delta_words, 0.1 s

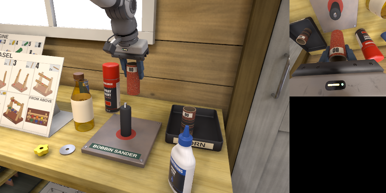R -32 197 621, 14 94 31, -92 1 39, 44. Camera 418, 1 41 91, 100 -2 0

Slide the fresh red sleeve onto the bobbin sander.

R left 16 down 4 near 38 tipaway 0 close 3
